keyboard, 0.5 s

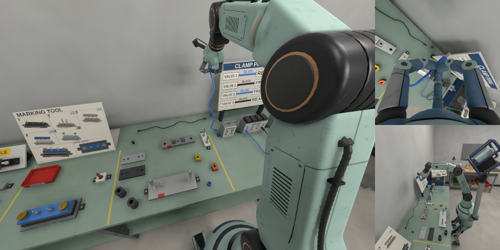R 110 247 629, 1 84 54, 88 -27 40, 2, tips 0 -10 134, 4 3 129, -9 7 134. Base. Head -15 45. Camera 673, 0 71 71, 100 0 0

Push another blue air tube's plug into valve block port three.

> d83 f2 s85 k2 e16 x2
